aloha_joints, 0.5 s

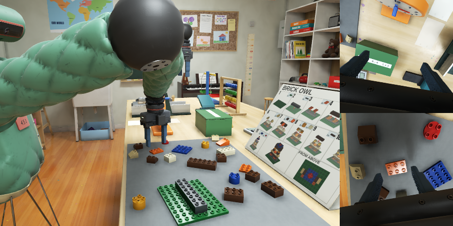R joints 115 35 -113 123 -78 73 -29, 611 -54 52, 0 0 -100, 93 36 0, 61. L joints 117 43 -99 89 -71 100 -134, 823 253 294, 0 0 -100, 0 100 0, 110. Torso joints 456. Camera 446 -894 358, 25 94 -22, 97 -26 -1
[2.043, 0.746, -1.727, 1.554, -1.235, 1.738, -2.332, 1.00, 2.003, 0.608, -1.971, 2.142, -1.353, 1.269, -0.508, 0.56, 0.456]

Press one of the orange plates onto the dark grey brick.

[2.044, 0.746, -1.727, 1.554, -1.234, 1.739, -2.332, 1.00, 1.973, 0.598, -1.999, 2.146, -1.399, 1.237, -0.490, 0.56, 0.456]
